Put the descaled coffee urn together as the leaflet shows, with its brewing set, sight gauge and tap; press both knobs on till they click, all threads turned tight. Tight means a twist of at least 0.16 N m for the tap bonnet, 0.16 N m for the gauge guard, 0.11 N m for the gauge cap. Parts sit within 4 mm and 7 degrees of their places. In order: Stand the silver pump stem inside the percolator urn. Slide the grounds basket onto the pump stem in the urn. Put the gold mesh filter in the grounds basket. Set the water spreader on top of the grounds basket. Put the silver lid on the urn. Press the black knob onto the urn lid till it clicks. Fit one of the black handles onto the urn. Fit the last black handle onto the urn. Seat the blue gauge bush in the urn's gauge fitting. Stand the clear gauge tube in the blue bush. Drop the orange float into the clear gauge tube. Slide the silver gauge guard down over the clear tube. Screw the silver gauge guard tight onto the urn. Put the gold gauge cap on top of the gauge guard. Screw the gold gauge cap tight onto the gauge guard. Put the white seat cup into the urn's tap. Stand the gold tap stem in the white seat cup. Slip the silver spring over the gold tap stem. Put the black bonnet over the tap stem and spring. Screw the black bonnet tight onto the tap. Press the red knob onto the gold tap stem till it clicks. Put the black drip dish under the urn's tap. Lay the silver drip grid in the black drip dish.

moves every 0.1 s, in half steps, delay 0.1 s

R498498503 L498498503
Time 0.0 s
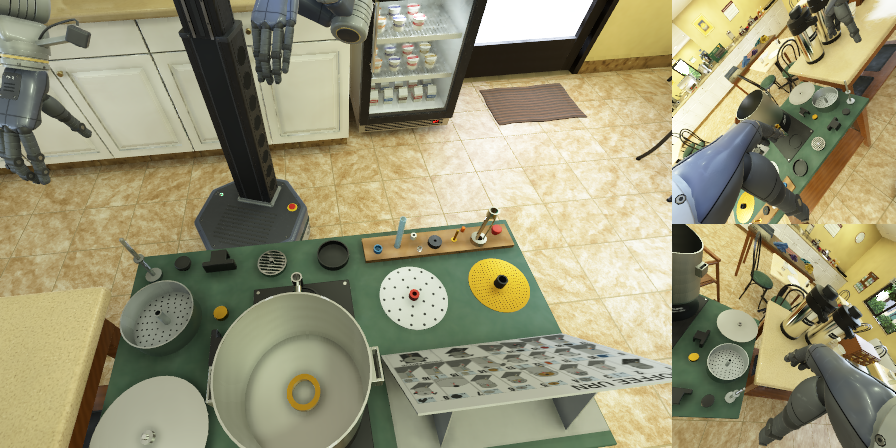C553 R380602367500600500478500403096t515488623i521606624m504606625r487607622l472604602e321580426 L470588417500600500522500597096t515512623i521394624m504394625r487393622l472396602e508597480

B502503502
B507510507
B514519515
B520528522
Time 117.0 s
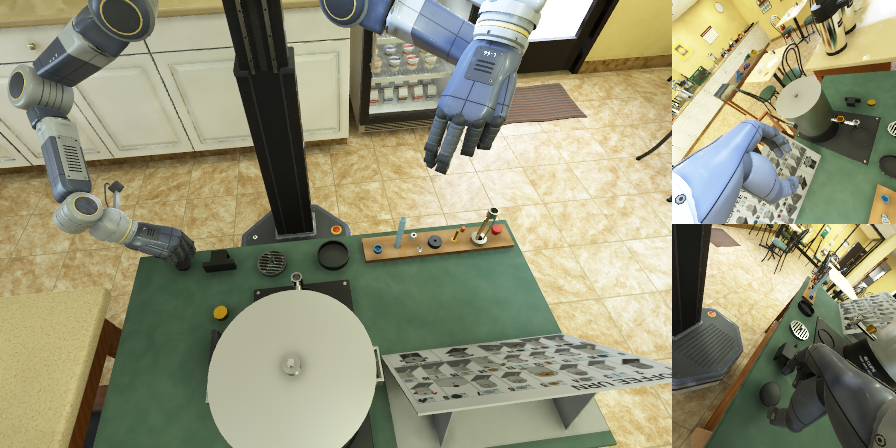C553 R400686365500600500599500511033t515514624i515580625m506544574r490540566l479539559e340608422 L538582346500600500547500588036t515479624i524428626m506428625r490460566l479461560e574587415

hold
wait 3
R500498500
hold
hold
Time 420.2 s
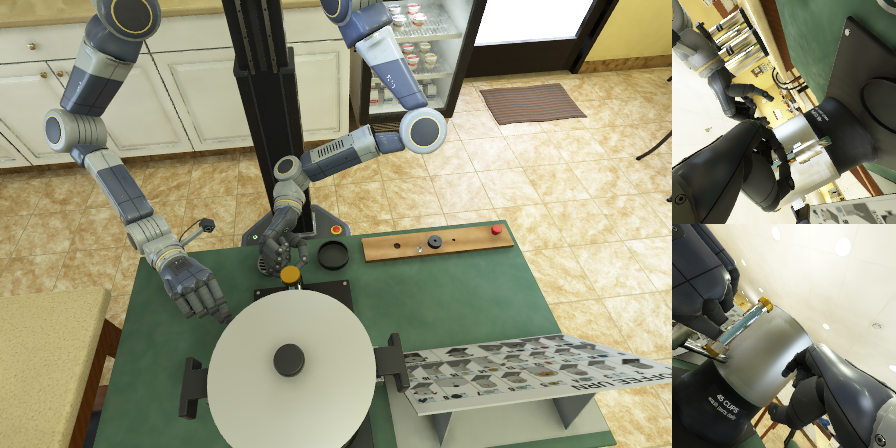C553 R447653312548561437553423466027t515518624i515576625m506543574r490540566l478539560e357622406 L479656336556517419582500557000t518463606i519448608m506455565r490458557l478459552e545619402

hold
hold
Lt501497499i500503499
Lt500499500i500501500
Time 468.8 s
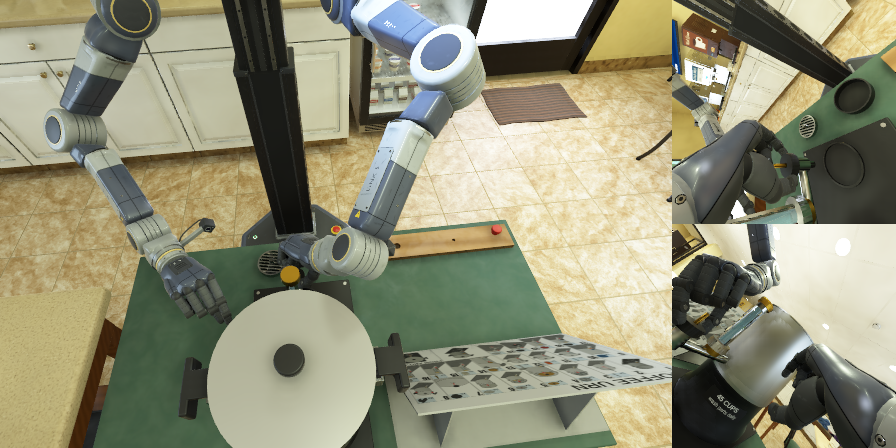C553 R447653313548561437553423466027t515518624i515576625m506543574r490540566l478539560e357622406 L480659338462591481545500411018t515476624i515431625m507455563r490458556l478458551e542570375

Lt500501500i500499500r500501500
Lt500502500i500498500r500501500
Lt500504500i500497500
Li500497500
Lt500502500r500500501
Lm500501505r500501504l501502503
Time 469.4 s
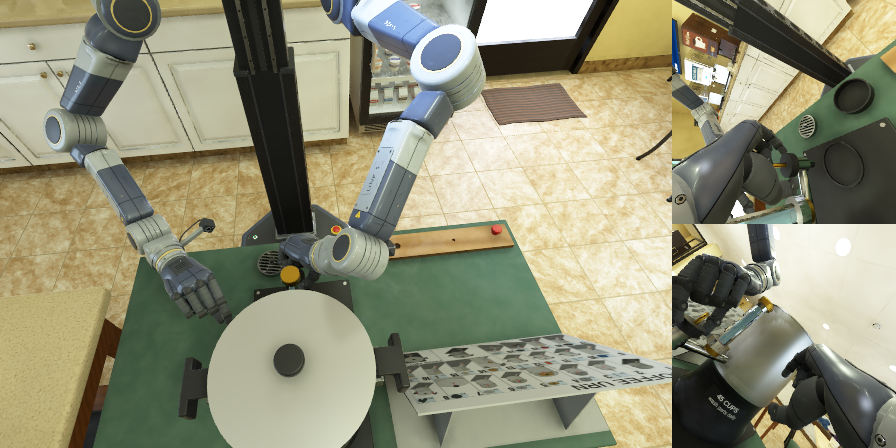C553 R447653312548561437553423466027t515518624i515576625m506543574r490540566l478539560e357622406 L480659338462591481545500411025t514481624i515426626m507455563r490459556l478458551e542570375

L500498502498486500500i500499500m500502507l501502505
L497500506498444500500m500502508r500501506l501502505
L495498508500408500500m500500506r500500505l500501502
L495496510500396500500r500500504l500500502
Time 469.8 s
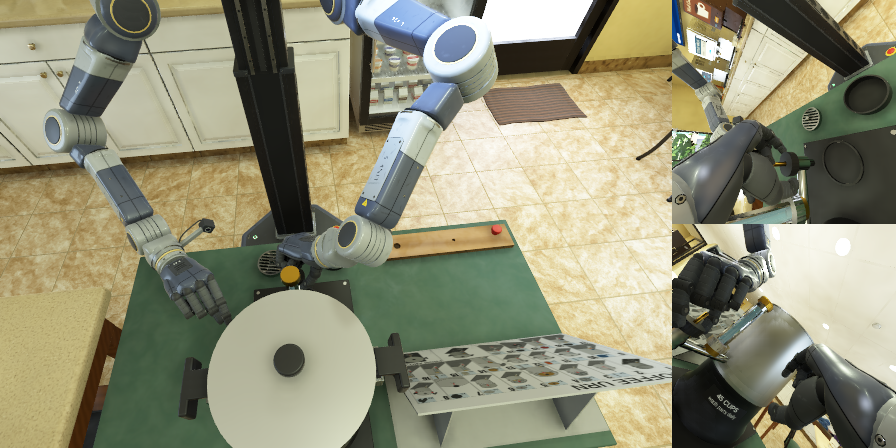C553 R447654312548561437553423466027t515518624i515576625m506543574r490540566l478539560e357622406 L479659337473591468575499434024t514481624i515425626m507457572r490460563l479461556e551566381

L493496507500398500500m499500502l500500502
L491498505500400502500r500500502
L490498503498402502500m500500501l500500502
L490498501498402500500
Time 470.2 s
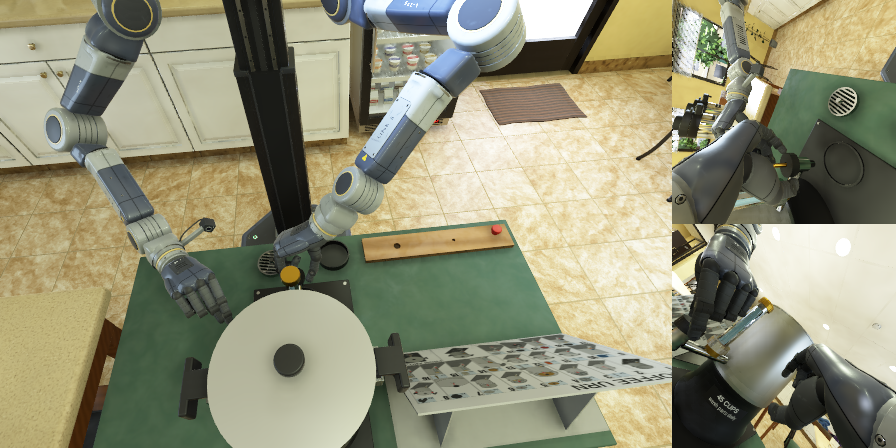C553 R448653313548561437553423466027t515518624i515576625m506543574r490540566l478539560e357622406 L479659338502591458600500503025t514481624i515425626m506457574r490460566l479461559e552556383

L492498499500398500500
L492498497498396502500
L494500495496392500500e443550464
L500500502500414496500t501495500i500506500e472568477
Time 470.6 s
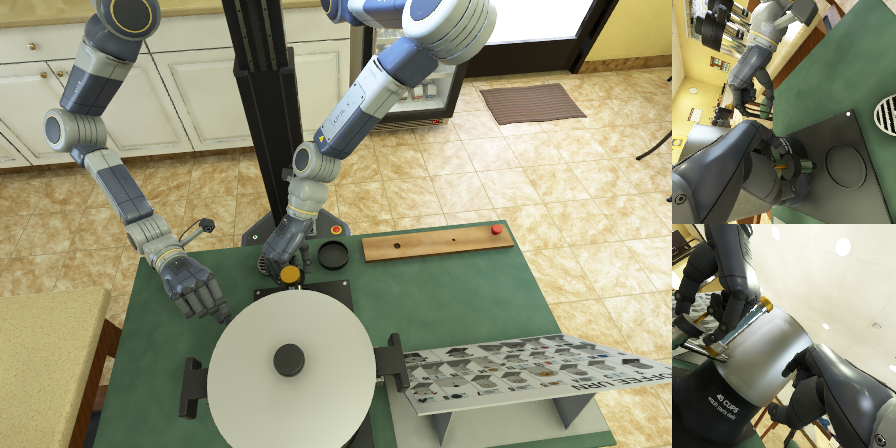C553 R447653313548561437553423466027t515518624i515576625m506543574r490540566l478539560e357622406 L478659336530591470568502573026t514482624i515425626m506456574r490460566l479461559e536555373

L503502508502458496500t501499500
Li500506500
Lt500499500i500502499
Lt501494499i501506498m500500499r500500499l500500499
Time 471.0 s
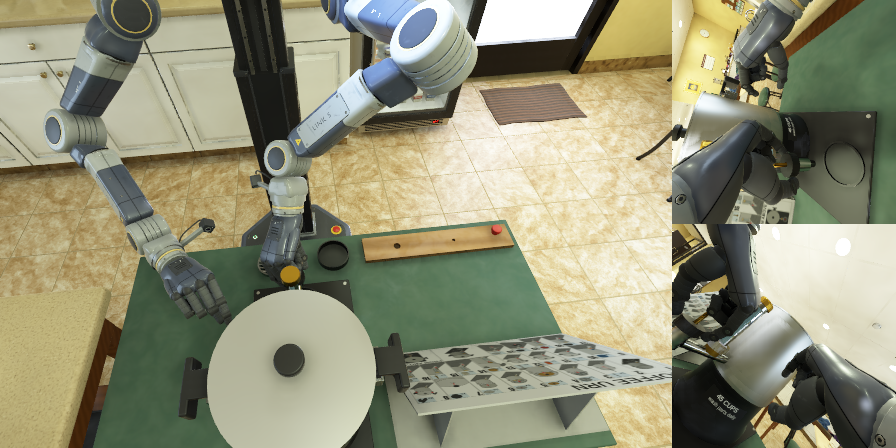C553 R447653312548561437553423466027t515518624i515576625m506543574r490540566l478539560e357622406 L478659338536590477554500584022t515480624i515430626m507456574r490460566l479461559e534560372

Lt501489498i502510497m500500497r500500497l501500497
Lt501489498i502512498
Li501511498m500500497r500500497l501499497
L502498504500524500500m500500497r500500497l500500498e525496511
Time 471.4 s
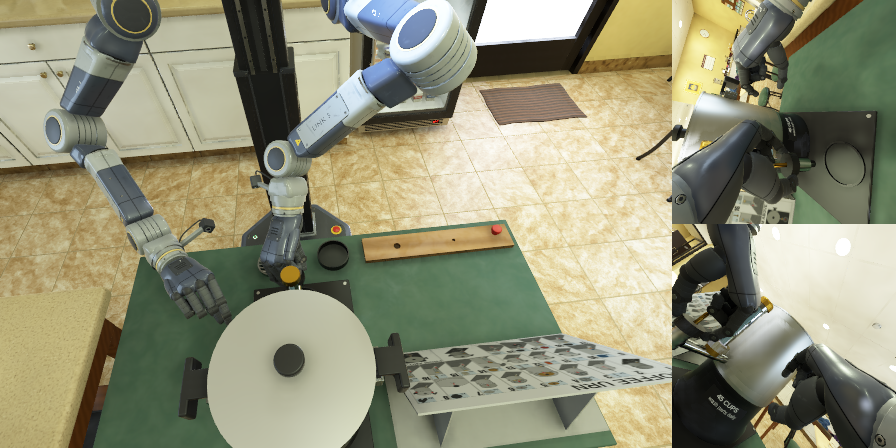C553 R447653312548561437553423466027t515518624i515576625m506543574r490540566l478539560e357622406 L478659337536590477554500584018t515476624i516431625m507456571r490460563l479461556e534560372

L502498504500570500500m500500497l500500498
L505498507500600502500m500500497r500500497l500500498
L507498507500608502500t500489498m500500497l500499498
L510500505500606500500m500500497r500500497l500499498
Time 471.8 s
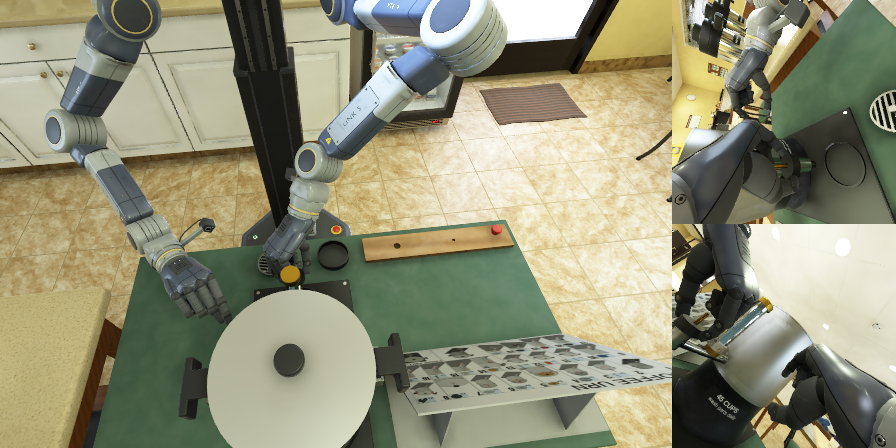C553 R448653313548561437553423466027t515518624i515576625m506543574r490540566l478539560e356622406 L478659338515590460594500535018t516477624i515432625m507456567r491460560l479460554e548556380

L510500505500604500500
L510498501500604500500m500500497r499499498l500499498
L510498499502604500500
L510500497502606500500
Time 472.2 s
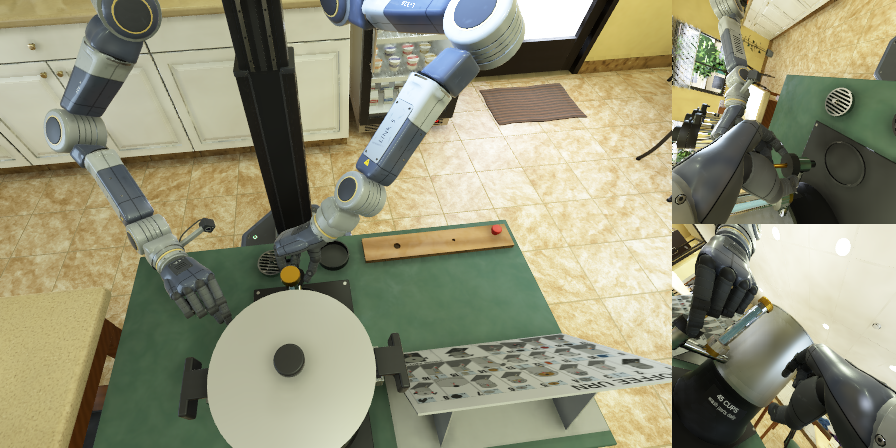C553 R447653312548561437553423466027t515518624i515576625m506543574r490540566l478539560e356622406 L479659338483590461591500458018t516477624i515432625m507456564r490459557l478459551e552560382

L509500495500608500500m500499499r500499499
Re502500498 L507498495500600500500t500494499i501508499e438560459
L504498496500560498500t500498500i500503500
Lt500501500i500499500m500501501r500501501
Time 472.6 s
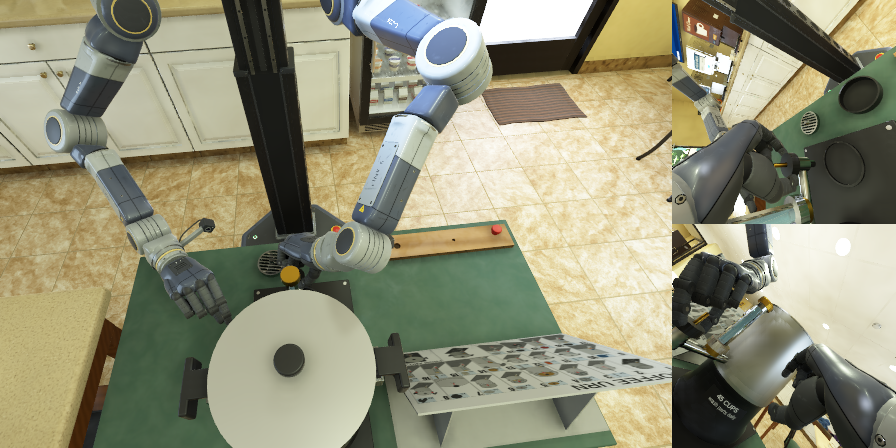C553 R447654312548561437553423466027t515518624i515576625m506543574r490540566l478539560e357622407 L479659338463590480548500412018t516476624i515430626m507455563r490458556l478459551e544568376

Lt500503500i500499500
L500500502500500500500t500504500i501498499
L500500502t500504500i501498500
Lt500502500
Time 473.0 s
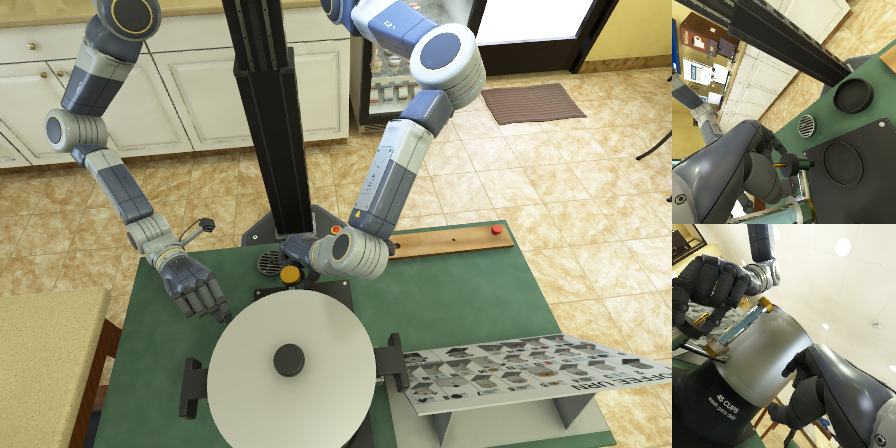C553 R447653313548561437553423466027t515518624i515576625m506543574r490540566l478539560e357622407 L480659338463591481545500411022t516479624i515428625m507456564r490460557l478459551e542569375

Li500498500m500500502r500500501l500501501
L500498502500490500500m500500506r500500504l501502503
L497498506500450500500m500500506r500501504l500502505
L495498508498410500500m500500506r500500506
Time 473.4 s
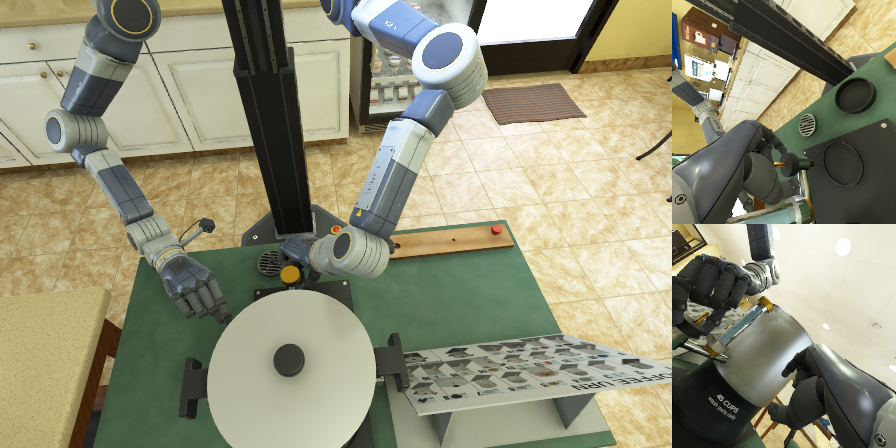C553 R447654312548561437553423466027t515518624i515576625m506543574r490540566l478539560e357622407 L479659337464591478552500415025t515481624i515426625m507457568r490460560l479460553e542569376

L497498510498396500500m499500505l500500502e569472550
L495496508500396502500r500499503l501500502e543468535
L491496505500398502500r500500502e505456509
L488498503500402502500m500500501l500500502
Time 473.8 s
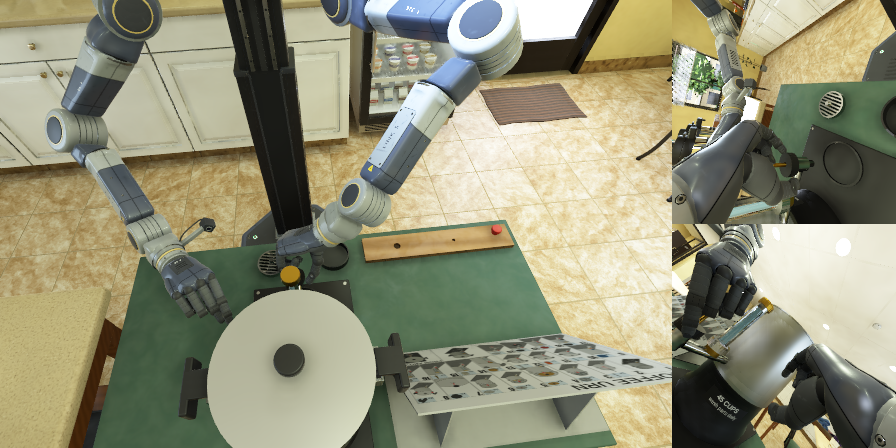C553 R448653313548561437553423466027t515518624i515576625m506543574r490540566l478539560e357622407 L479659338494591459599499483025t515481624i515425625m506457573r490460565l479461557e555560384

L488500501498402500500l500500502
L492498499498400500500
L494496497498396500500
L494498495498394500500e440540463
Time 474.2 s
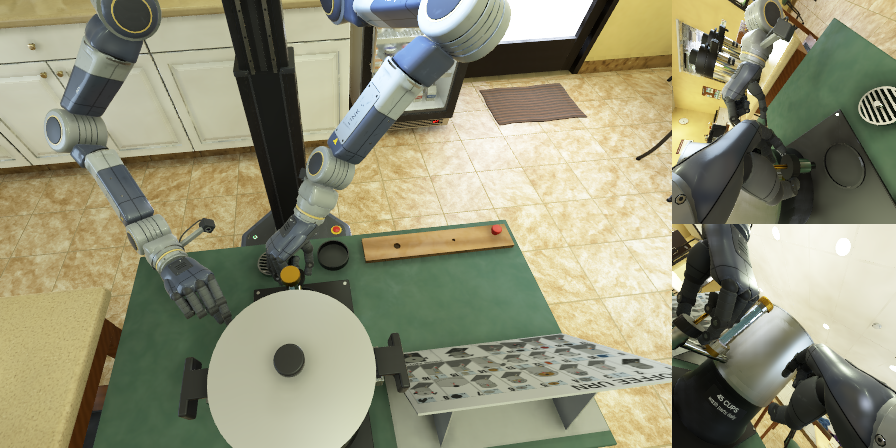C553 R447653312548561437553423466027t515518624i515576625m506543574r490540566l478539560e357622406 L478659337523591465583501556025t515481624i515425625m506457574r490460566l479461559e538551375

L498500500498412498500t500495500i500505500e474572477
L503502506502452496500t500499500
Lt500501500i500505500
Li500505500
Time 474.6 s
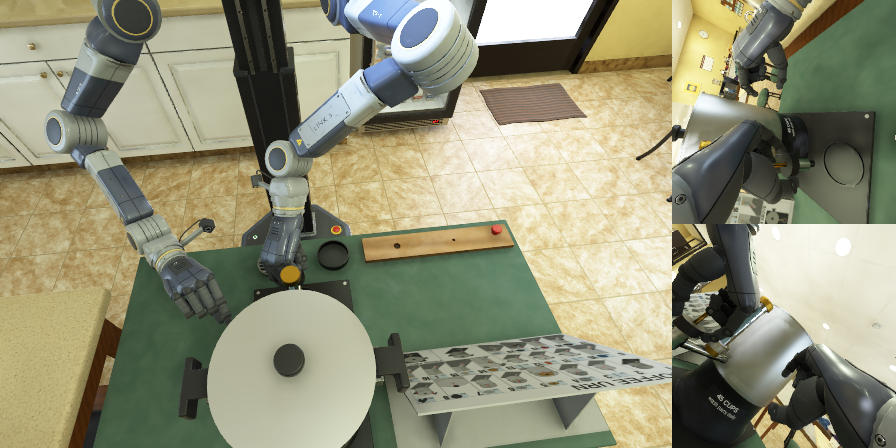C553 R447653312548561437553423466027t515518624i515576625m506543574r490540566l478539560e356623406 L479659338536591478554499584021t515479624i515429626m506457574r490460566l479461559e534560372

Lt500498500i500502500
Lt500492499i500506498m500500499r500500499l500500499
Lt500488498i501510497m500500497r500500497l501500497
Lt500491499
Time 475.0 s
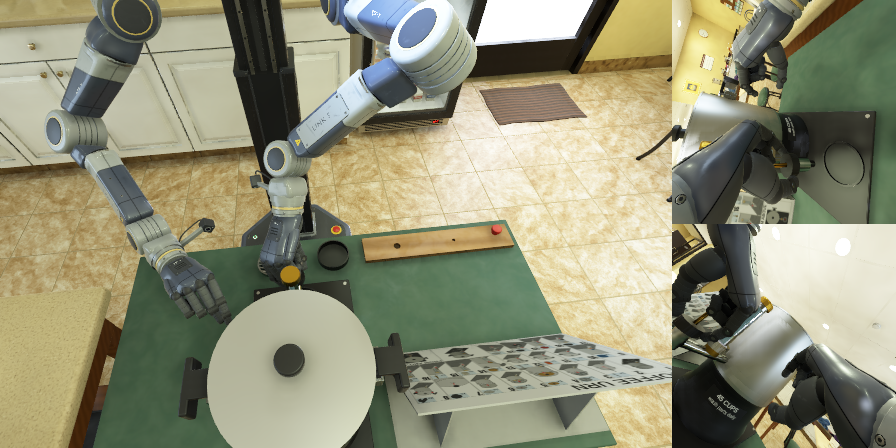C553 R447653312548561437553423466027t515518624i515576625m506543574r490540566l478539560e356623407 L478659337536590477554499584018t515477624i515431625m506457573r490460565l479461558e534560372

L502498504500516500500i501510498m500500497r500500497l501499497e523504509
L504498504498560502500m500500497r500500497l501500498
L505498507498596502500t500491498m500500497r500500497l500500498e572468540
L507498507500608500500t501488497m500500497r500500497l500500498
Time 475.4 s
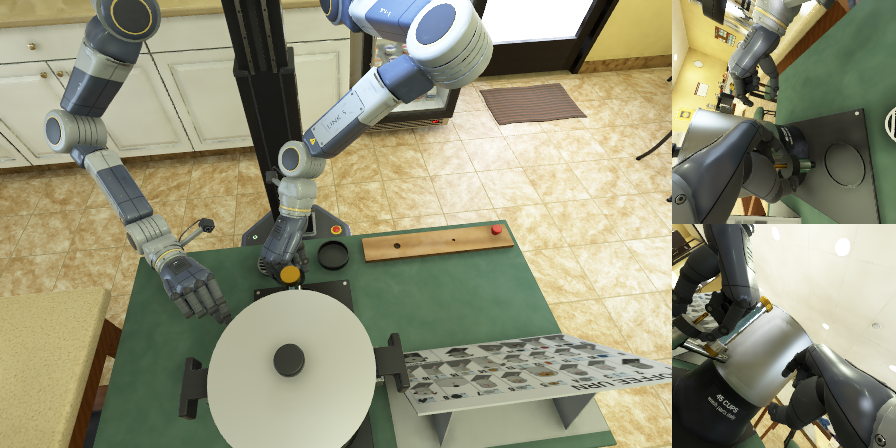C553 R447653312548561437553423466027t515518624i515576625m506543574r490540566l478539560e357622407 L478659337528590467576500565018t515478625i515432625m506457569r490460561l479461555e540560375

L510498505500606500500m500500497r500500497l500500498
L510498503500604500500i502509498m500500497l500499498
L510500501502604500500t500490498i502510498m500500497r500499498
L510498501502604500500
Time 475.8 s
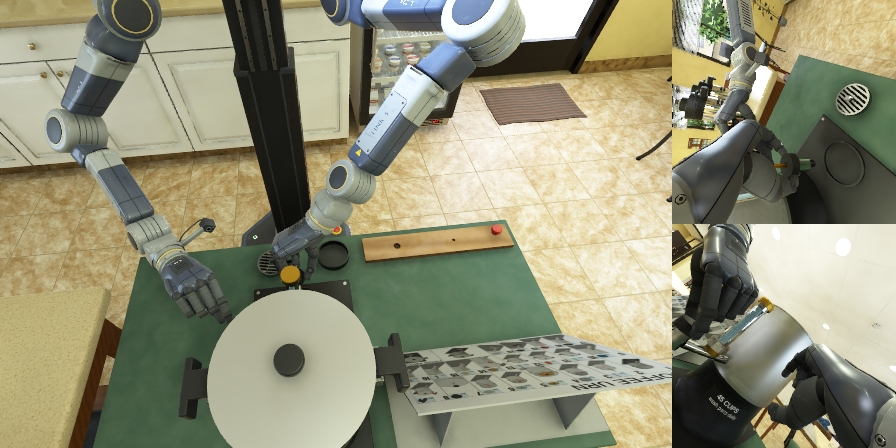C553 R448653313548561437553423466027t515518624i515576625m506543574r490540566l478539560e357622407 L479659338493591458598499481018t516477624i515431625m506457565r491460558l479460552e553558383

L510498499500606500500m500499498l500499499
L509500495500608500500r499499499
Re500500500 L507498495502604500500e434560457
L504498496502568498500
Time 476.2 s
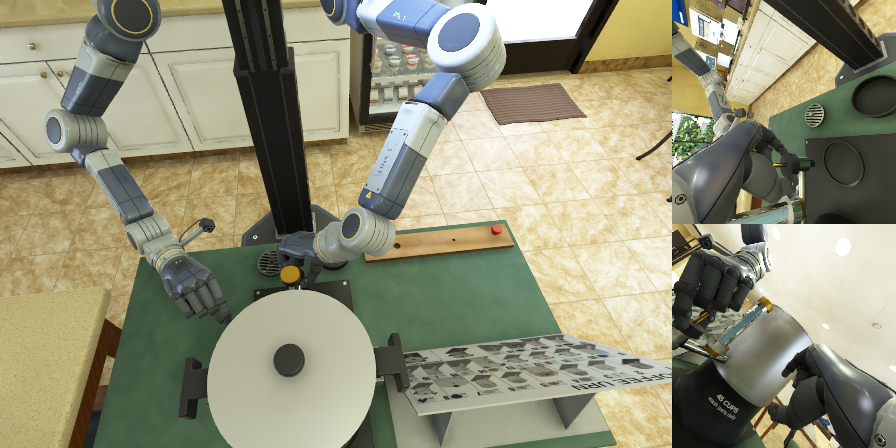C553 R447653312548561437553423466027t515518624i515576625m506543574r490540566l478539560e357622407 L479659338464590476555500416018t516476624i515431625m506456563r490459557l478459551e544568377

L502500500500526498500m500499500r500498499l500499499
hold
L502498502
Lt500493499i501509498
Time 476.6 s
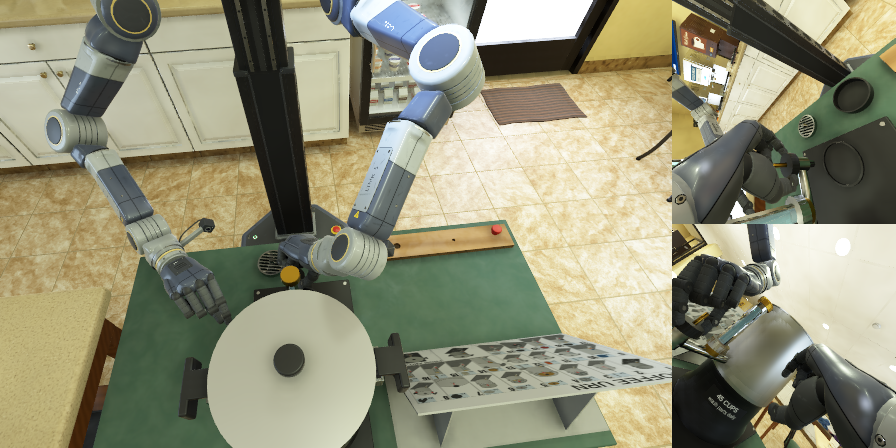C553 R447653313548561437553423466027t515518624i515576625m506543574r490540566l478539560e357622407 L479659338462591481545500411018t516476624i515431625m506455563r490457556l478458551e542570375

Lt500497499i500504499
Lt500501500i500499500
Lt500502500i500498500
Lt500503500i500497500
Lt500503500
hold
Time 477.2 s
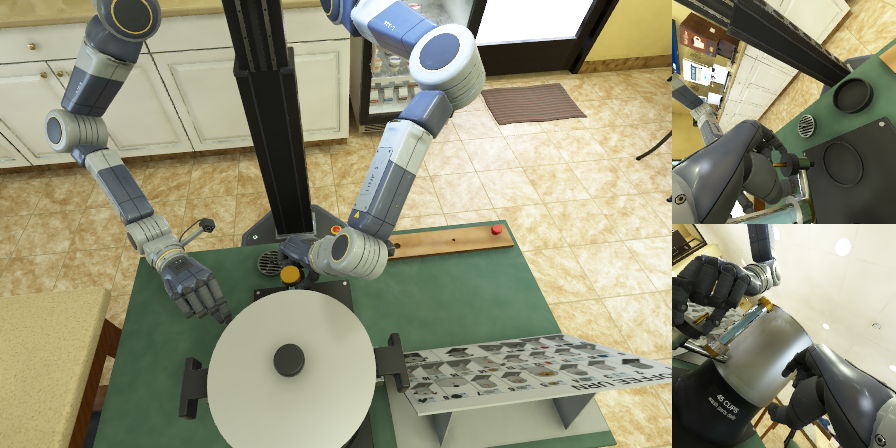C553 R447653312548561437553423466027t515518624i515576625m506543574r490540566l478539560e357622407 L480659337463591481545499411024t515480624i515427625m506455563r490457556l478458550e541569375

Li500498500m500501504r500500503l500501501
L500500502500494500500t500501500m500500506r500502506l501502505
L497500506500458500500m500500506r500501504l500502504
L495498508500416500500m500500506r500502505l501502506
L497498510500398500500m500501505r500501505
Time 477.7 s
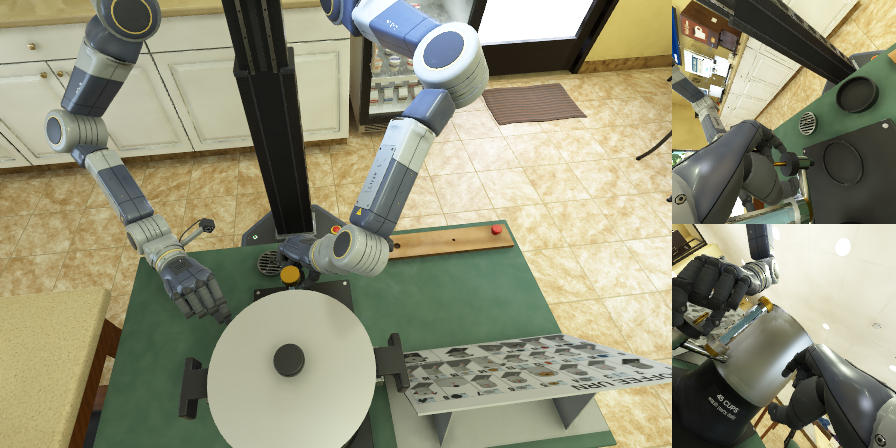C553 R447654312548561437553423466027t515518624i515576625m506543574r490540566l478539560e357622407 L479660337466591476556500417025t515480624i515425625m506455568r490458561l478460554e545568377

L495496508498396502500m500501504r500502503l501500504
L493496505498398502500m500500502r500500502l500500502
L490498503500400502500m500500501r500500501
L488498501500402500500
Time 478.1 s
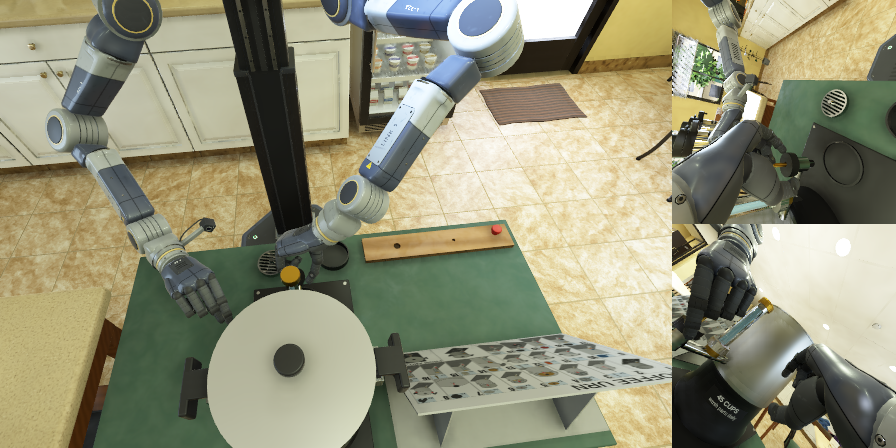C553 R448653313548561437553423466027t515518624i515576625m506543574r490540566l478539560e357622407 L479659338496591458599500489025t515481624i515425625m506456574r490460565l479461559e553557383

L492498499498400500500
L494498497498398500500
L494498497498396500500e432528461
L498498500498404498500t500496500i500505500e463566472
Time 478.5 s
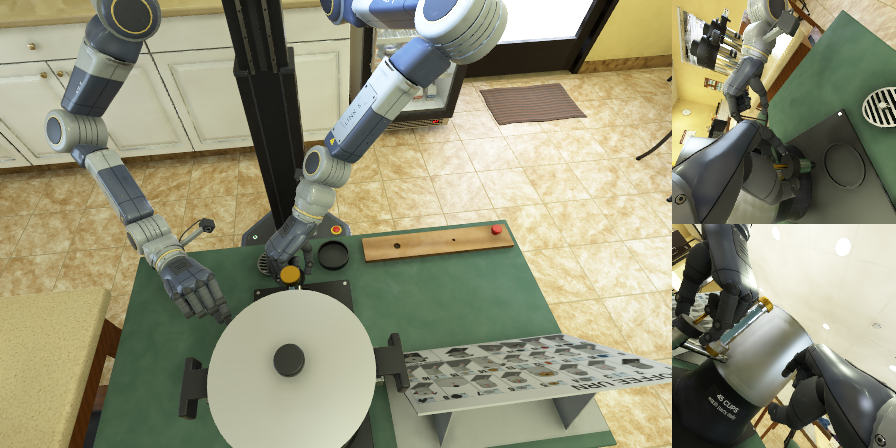C553 R447653312548561437553423466027t515518624i515576625m506543574r490540566l478539560e357622407 L478659337521591464585500552025t515481624i515425625m506456574r490460566l479461559e539552376

L501500506500442496500t500500501
Lt500501500i500506500
Li500506500
L500500502500500500500t500498500i500502500
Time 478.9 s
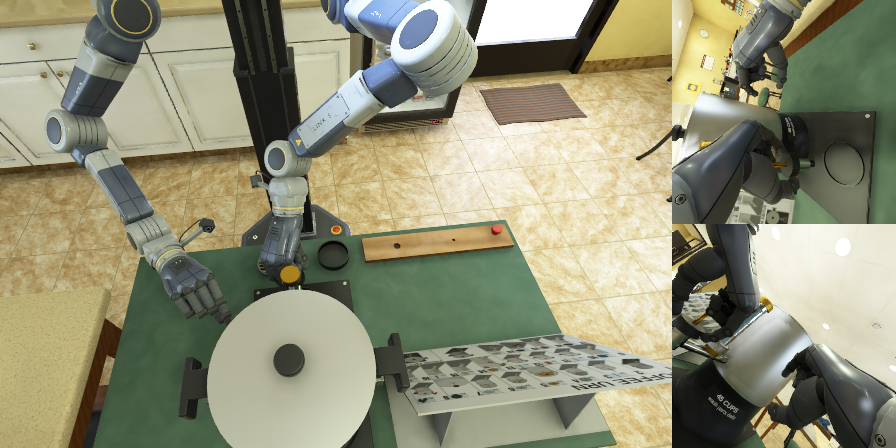C553 R447653312548561437553423466027t515518624i515576625m506543574r490540566l478539560e357622407 L478659338536590477554500584023t515481624i515429626m506457574r490460566l479461559e534561372

Lt500493500i501505499m500500499r500500499
Lt500489499i501509498m500500497r500500497l501500498
Lt501489498i502511497
L502500504500510500500i501511497m500500497r500500497l501500497e517504506
